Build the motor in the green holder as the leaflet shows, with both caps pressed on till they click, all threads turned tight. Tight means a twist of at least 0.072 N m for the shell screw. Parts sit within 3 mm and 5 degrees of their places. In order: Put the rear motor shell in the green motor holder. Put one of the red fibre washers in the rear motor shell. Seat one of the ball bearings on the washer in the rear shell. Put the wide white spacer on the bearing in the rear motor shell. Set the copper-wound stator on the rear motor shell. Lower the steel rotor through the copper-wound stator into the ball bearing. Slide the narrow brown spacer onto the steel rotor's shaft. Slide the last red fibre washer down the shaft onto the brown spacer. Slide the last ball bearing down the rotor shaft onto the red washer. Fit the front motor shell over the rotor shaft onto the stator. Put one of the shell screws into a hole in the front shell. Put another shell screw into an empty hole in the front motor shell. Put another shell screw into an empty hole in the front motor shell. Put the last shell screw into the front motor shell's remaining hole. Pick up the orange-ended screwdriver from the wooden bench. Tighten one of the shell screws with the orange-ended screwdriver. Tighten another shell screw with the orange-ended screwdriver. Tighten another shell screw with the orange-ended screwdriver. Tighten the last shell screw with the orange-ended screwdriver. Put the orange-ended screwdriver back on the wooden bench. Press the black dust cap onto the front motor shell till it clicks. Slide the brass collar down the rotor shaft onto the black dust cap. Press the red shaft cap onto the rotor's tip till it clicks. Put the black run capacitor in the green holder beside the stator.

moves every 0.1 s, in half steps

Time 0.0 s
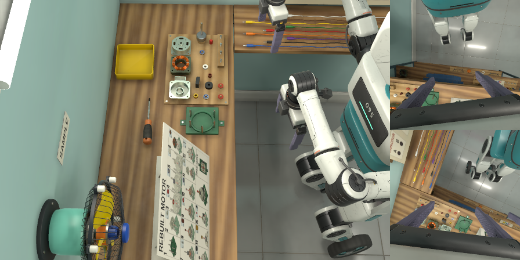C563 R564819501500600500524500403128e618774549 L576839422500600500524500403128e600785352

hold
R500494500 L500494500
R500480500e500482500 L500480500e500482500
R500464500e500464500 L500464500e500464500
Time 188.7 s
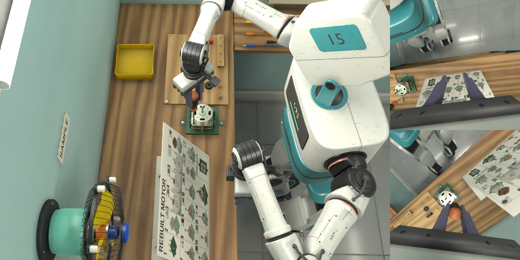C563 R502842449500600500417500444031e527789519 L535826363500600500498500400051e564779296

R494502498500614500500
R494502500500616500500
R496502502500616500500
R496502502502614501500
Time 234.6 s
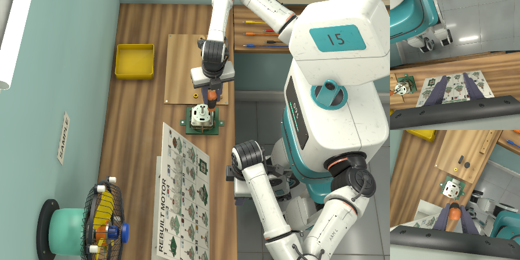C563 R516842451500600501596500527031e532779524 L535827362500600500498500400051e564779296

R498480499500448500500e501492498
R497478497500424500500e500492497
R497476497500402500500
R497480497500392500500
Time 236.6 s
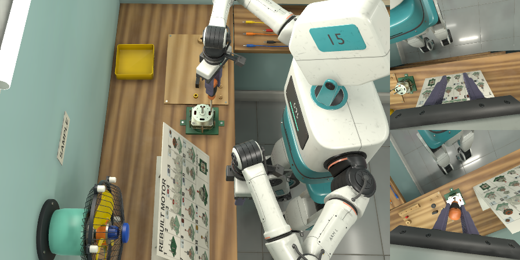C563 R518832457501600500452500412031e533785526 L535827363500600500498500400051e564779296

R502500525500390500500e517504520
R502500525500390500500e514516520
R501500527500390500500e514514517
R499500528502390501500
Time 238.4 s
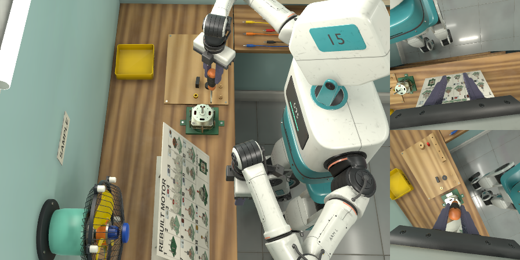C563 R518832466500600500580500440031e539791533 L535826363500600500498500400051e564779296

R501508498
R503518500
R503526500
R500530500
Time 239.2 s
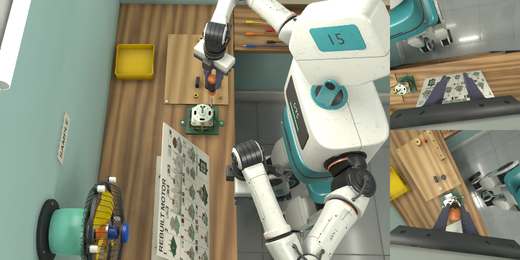C563 R518841466500600500580500440031e540794535 L535826363500600500498500400051e564779296

R500508500
R500504500500508500500
R501504498500548500500e503492503
R503504497500590500500
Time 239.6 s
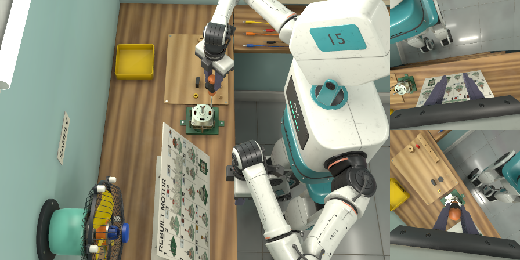C563 R518841466500600500563500423031e540794535 L535826362500600500498500400051e564779296

R501504496500610500500
R501504496500614500500
R501504496500616500500e502492501
R500506494500616500500
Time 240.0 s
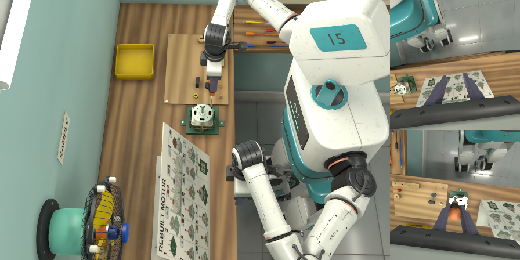C563 R518841465500600500483500401031e540792535 L535827362500600500498500400051e564779296

R498506496500614500500
R498504496500614500500
R497504497499616502500e504488501
R497502497500616500500
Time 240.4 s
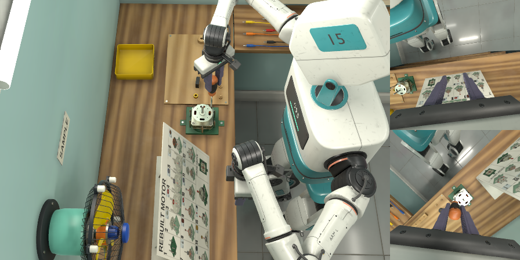C563 R518841464500600500414500448031e540790534 L535827362500600500498500400051e564779296

R496502499500616500500
R496504499500614500500
R494504500500614500500
R496502502500614500500e503490500
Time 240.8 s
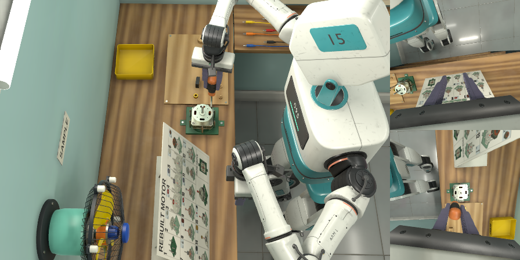C563 R517841464500600500405500531031e540789534 L535826362500600500498500400051e564779296

R496502502500614500500
R497504503500614500500
R497504503500614500500
R499502504500614500500e506490502
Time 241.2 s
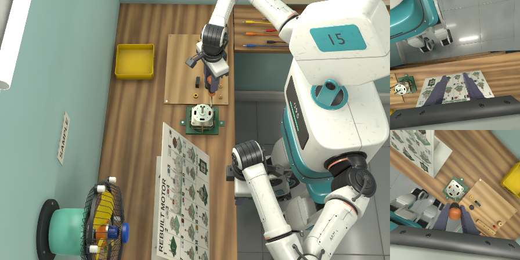C563 R516841465500600500461500592031e540788535 L535826362500600500498500400051e564779296

R499502504500614500500
R499504504500614500500
R500504506500614500500
R502504504500614500500
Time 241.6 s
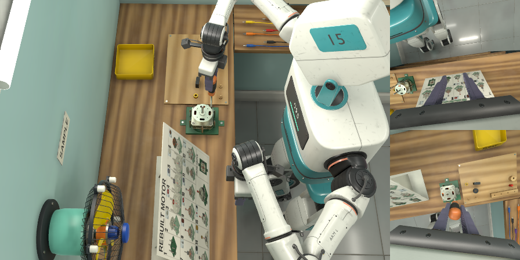C563 R516841466500600500545500589031e542787535 L535826362500600500498500400051e564779296

R503504503500614500500e506490502
R503504503500614500500
R503504503500614500500
R504504501500606500500
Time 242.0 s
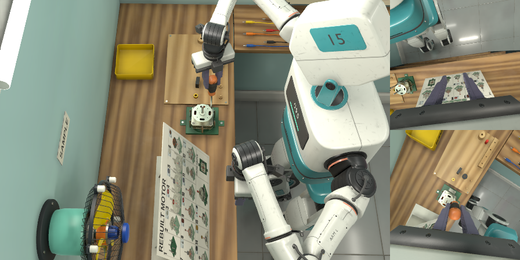C563 R517841467500600500597500525031e543785536 L535826362500600500498500400051e564779296

R502504501500568500500
hold
hold
hold
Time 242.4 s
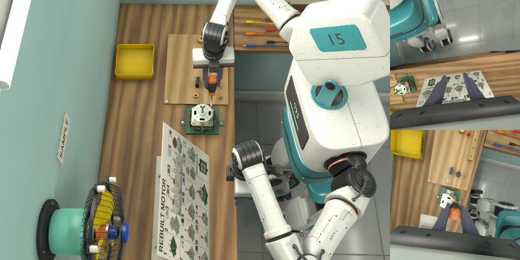C563 R517841467500600500600500505031e543785536 L535826362500600500498500400051e564779296

R500496500499494502500
R500490500499482502500
R498490499500444500500
R497494497500406500500e497498497
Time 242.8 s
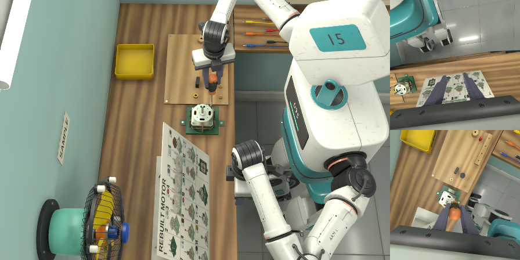C563 R517840466500600500594500534031e543785536 L535826363500600500498500400051e564779296

R494498498500388500500
R494498498500386500500
R497500497500386500500
R498500496499386502500e497506497
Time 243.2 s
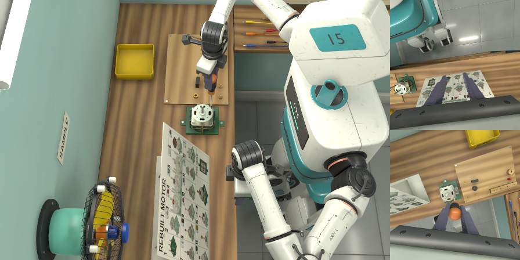C563 R516840466500600500535500593031e542786535 L535827362500600500498500400051e564779296

R500500494499386502500
R501500496500386500500
R501500496500386500500e495502496
R501500496500386500500
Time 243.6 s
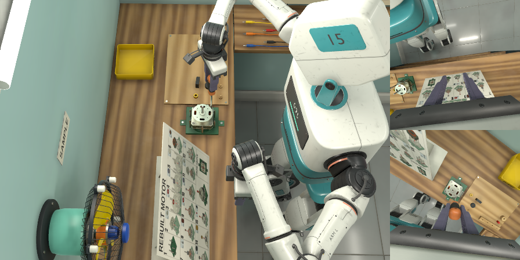C563 R516840465500600500452500588031e541787535 L535826362500600500498500400051e564779296

R503498497500386500500
R503500497500386500500
R504500498500386500500
R504500498500386500500e498502499
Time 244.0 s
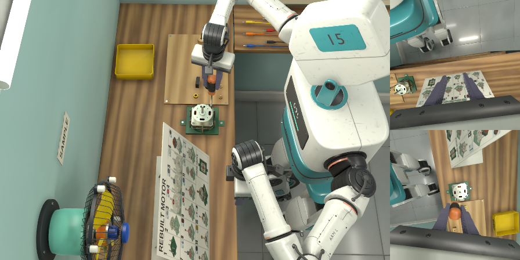C563 R517840464500600500402500521031e540789534 L535826363500600500498500400051e564779296

R506500500500386500500
R506498500500386500500
R504500501500386500500
R503500503500386500500e502502501
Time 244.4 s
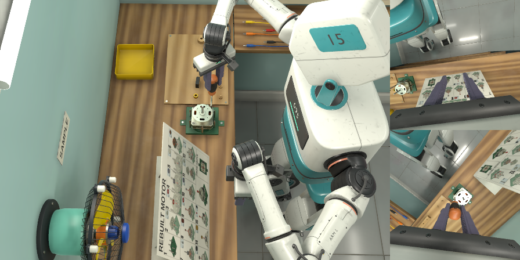C563 R518840464500600500420500440031e539791534 L535826363500600500498500400051e564779296

R502500504500386500500
R503500505501386498500
R503504505501386498500
R500508503500394500500
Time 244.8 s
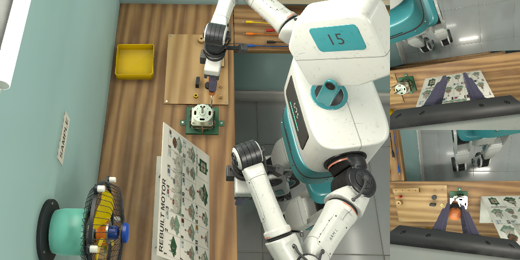C563 R518841465501600500493500400031e540792534 L535826363500600500498500400051e564779296

R500508503500434500500
R502506501500484500500
R500504497500544500500
R498502496500592500500e500492500
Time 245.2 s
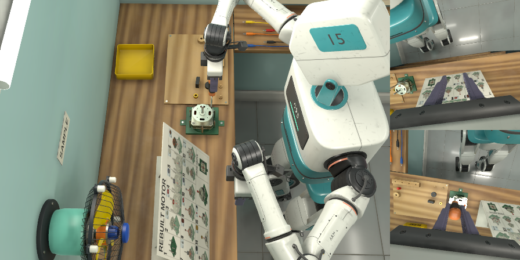C563 R518841465500600500488500401031e540793535 L535826362500600500498500400051e564779296

R498502496500612500500
R498502496500616500500
R497502497500616500500e500490497
R497502497500616500500
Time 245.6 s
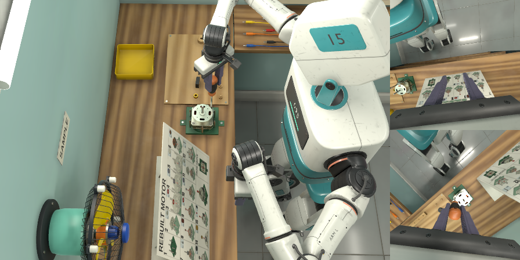C563 R518842464501600500416501445031e539791534 L535827362500600500498500400051e564779296

R496502499500616500500
R496502499500616500500
R496502499500616500500e503490503
R496502502500614500500
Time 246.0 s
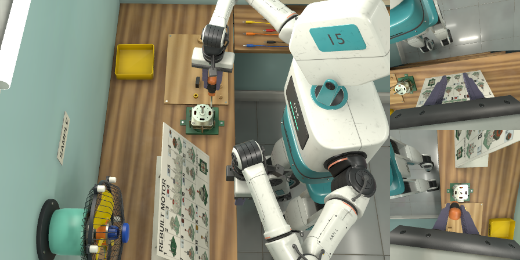C563 R517842464500600500404500528031e540790534 L535826362500600500498500400051e564779296

R496502502500614500500
R496502502500616500500
R497502503500616500500e504492501
R499502504500616500500
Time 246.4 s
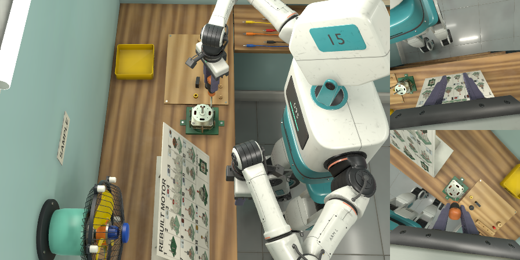C563 R516842465500600500460500592031e540788535 L535827362500600500498500400051e564779296

R499502504500616500500
R499502504500614500500
R502502504500614500500e506490502
R502502504500616500500
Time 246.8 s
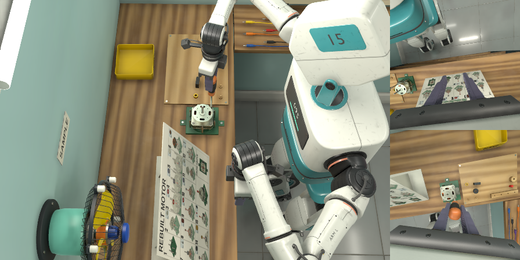C563 R516842466500600500544500590031e542787535 L535826363500600500498500400051e564779296

R503502503500616500500
R503502503500616500500
R503502503500616500500
R504502501500608500500e506488502
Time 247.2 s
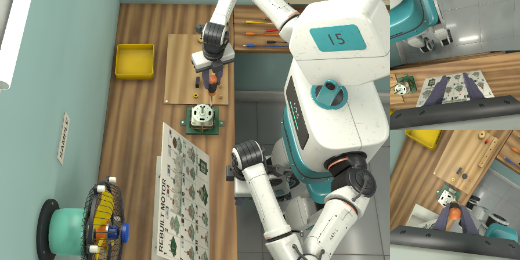C563 R517842467500600500597500525031e542786536 L535827362500600500498500400051e564779296

R503502500500566500500
R500502500500524500500
hold
hold
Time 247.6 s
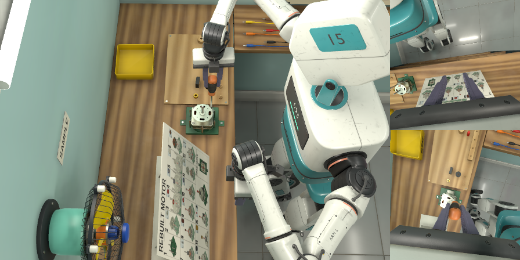C563 R517842467500600500600500505031e543785536 L535827362500600500498500400051e564779296

R500496500500492500500
R500490500500480500500
R497490500500444500500
R496494499500406500500
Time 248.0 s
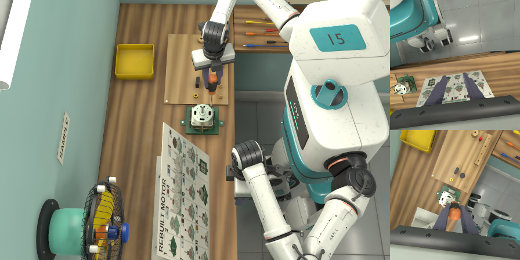C563 R517840467500600500594500534031e543785536 L535826362500600500498500400051e564779296

R495498496500388500500
R495500496499386502500
R497500497499386502500e498506499
R498500496500386500500
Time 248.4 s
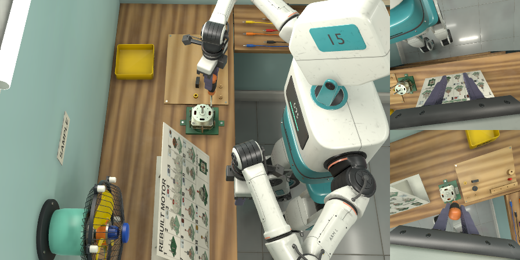C563 R516840466500600500535500594031e542787535 L535827363500600500498500400051e564779296

R500498494500386500500
R500500494500386500500e495502496
R501500496500386500500
R503500497500386500500
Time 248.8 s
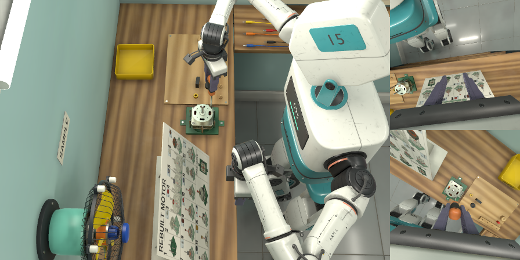C563 R516840465500600500452500588031e540788534 L535826362500600500498500400051e564779296

R503500497500386500500
R503500497500386500500
R504500498500386500500e498502499
R504498498500386500500
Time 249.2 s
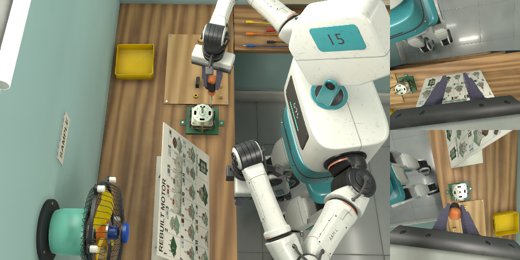C563 R517840464500600500402500521031e540790534 L535826363500600500498500400051e564779296

R506498500500386500500
R504500501501386498500
R503500503501386498500e500504503
R503500503500386500500
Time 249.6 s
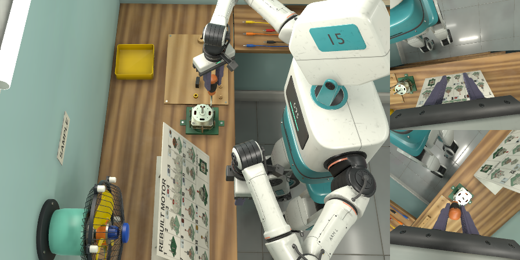C563 R518840465500600500420500440031e539791534 L535827362500600500498500400051e564779296

R505500504500386500500
R505500504500386500500
R502504504501386498500
R499508504501394498500e500504500
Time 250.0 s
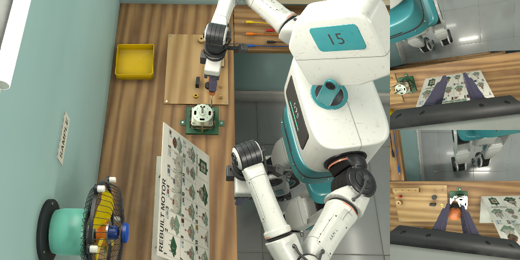C563 R518841465501600500493501400031e539793534 L535827363500600500498500400051e564779296

R499508502500434500500
R500506500499484502500
R501504498500544500500
R500502497500592500500
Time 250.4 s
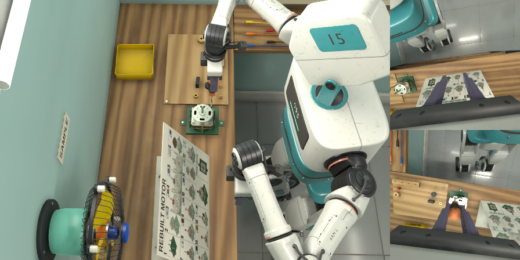C563 R518842465500600500488500401031e540793535 L535826362500600500498500400051e564779296

R498502496500612500500
R498502496500616500500
R497502497500618500500e502492501
R497502497500618500500
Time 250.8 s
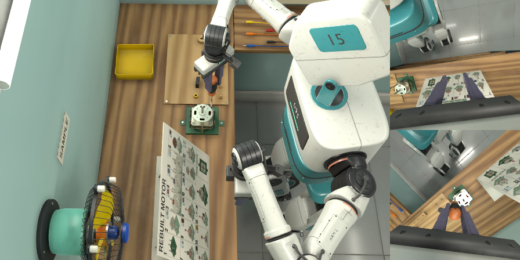C563 R518842465500600500417500445031e539792534 L535827362500600500498500400051e564779296

R496502499500616500500
R496502499500614500500e500490497
R496502499500616500500
R494502500500616500500
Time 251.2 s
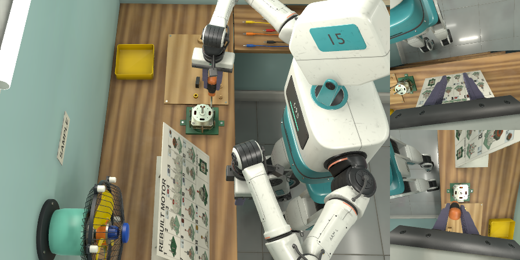C563 R517842464500600500402500518031e540790534 L535826363500600500498500400051e564779296

R496502502500616500500
R496502502500616500500e505492504
R497502503500616500500
R499502504500616500500
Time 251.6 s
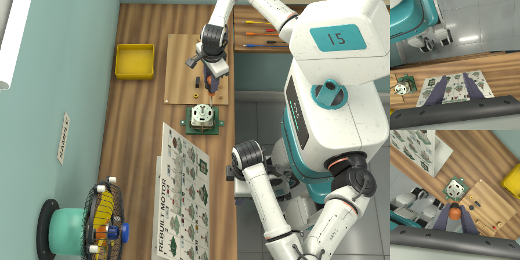C563 R516842465500600500460500592031e540789534 L535826362500600500498500400051e564779296

R499502504500614500500
R499502504500614500500e508494507
R502502504500616500500
R502502504500616500500
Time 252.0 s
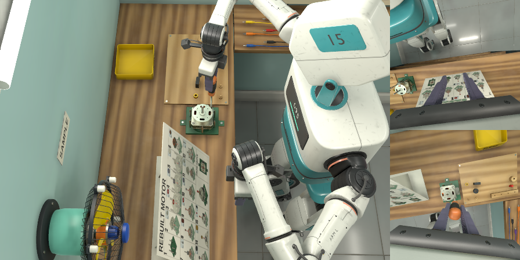C563 R516842466500600500544500590031e541788535 L535827362500600500498500400051e564779296

R503502503500614500500
R503502503500616500500e506488502
R504502501500616500500
R504502501500608500500
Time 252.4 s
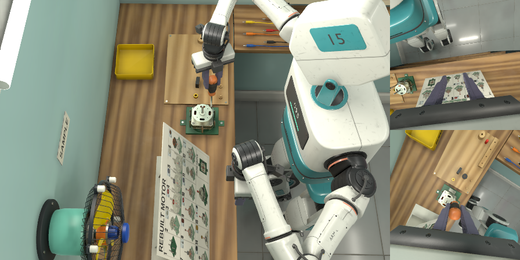C563 R517842466500600500597500525031e542786536 L535826362500600500498500400051e564779296

R502502501500566500500
R500502500500524500500
hold
hold
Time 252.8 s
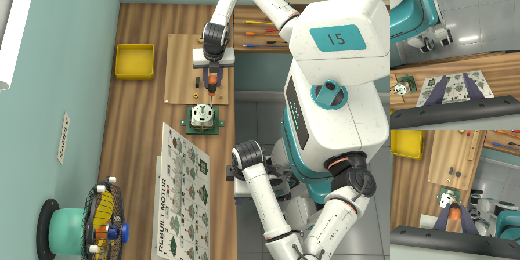C563 R517842466500600501600500505031e542786536 L535827362500600500498500400051e564779296

R500496500500492500500
R499490502500480500500
R497490500500444500500
R496494499500406500500
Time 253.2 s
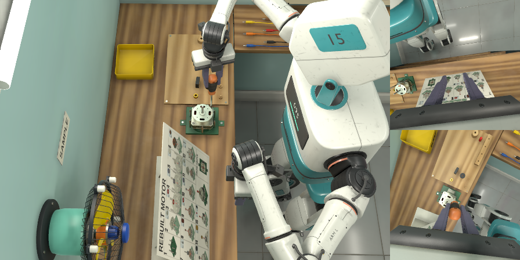C563 R517840467500600501594500535031e542786536 L535826362500600500498500400051e564779296

R495498496500390500500e497504500
R495500496499386502500
R498500496499386502500
R498500496500386500500
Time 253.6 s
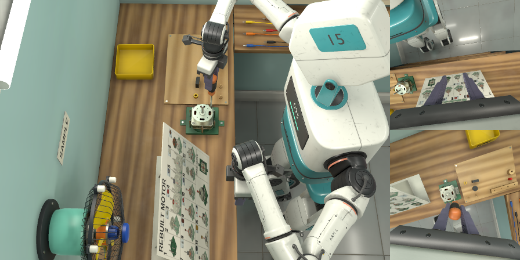C563 R516840466499600500536500593031e542788535 L535826363500600500498500400051e564779296

R498500496500386500500e495502496
R498500496500386500500
R501498496500386500500
R503498497500386500500
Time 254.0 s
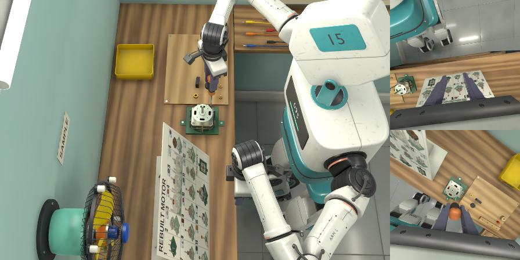C563 R516840465500600500452500588031e540789535 L535826363500600500498500400051e564779296

R503500497500386500500e497504497
R504500495500386500500
R505500497500386500500
R506500500500386500500
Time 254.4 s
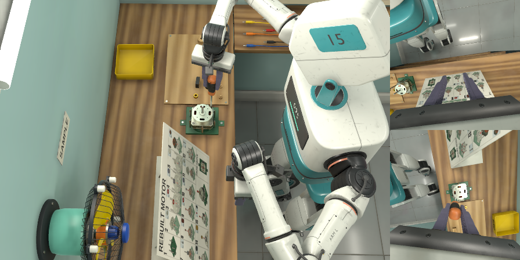C563 R517840464500600500402500521031e539790534 L535827362500600500498500400051e564779296

R504500501500386500500e500504500
R504500501501386498500
R504500501501386498500
R504500501500386500500
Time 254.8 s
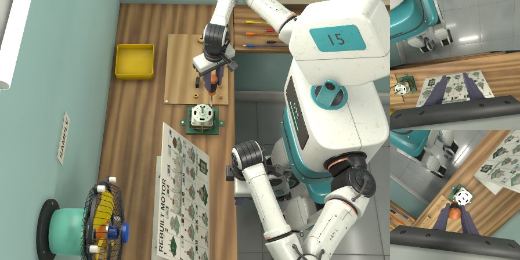C563 R518840464500600500420500440031e539792534 L535827362500600500498500400051e564779296

R503498503500386500500e503502505
R502500504500386500500
R502504504500386500500
R502508504500394500500
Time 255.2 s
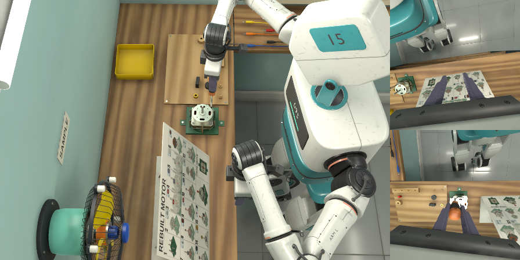C563 R518841465500600500493500400031e539793534 L535827362500600500498500400051e564779296

R500508503500434500500
R499506502502484501500
R500504497500544500500
R498502496500590500500e500492500
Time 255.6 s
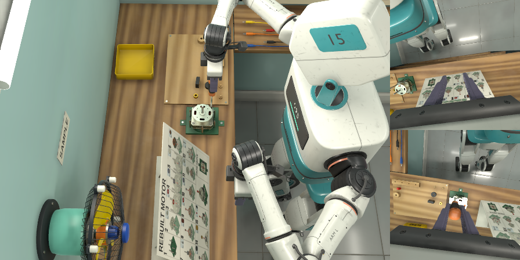C563 R518842465500600500488500401031e539795534 L535826362500600500498500400051e564779296

R498502496500612500500
R498502496500616500500
R497502497500616500500
R497502497500616500500e502492501
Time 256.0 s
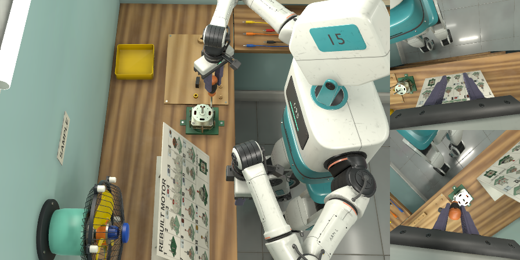C563 R518842464501600500416501445031e539793534 L535827362500600500498500400051e564779296

R496502499500614500500
R496502499500614500500
R496502499500616500500e505488504
R496502502500616500500
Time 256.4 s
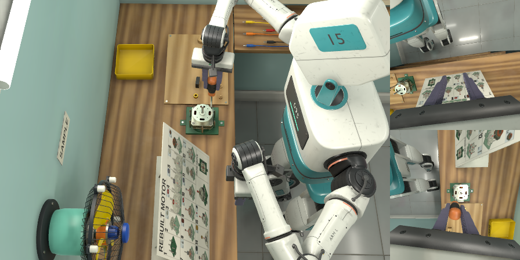C563 R517842464500600500404500528031e539791534 L535827362500600500498500400051e564779296

R496502502500616500500
R496502502500616500500
R497502503500616500500
R499502504500616500500
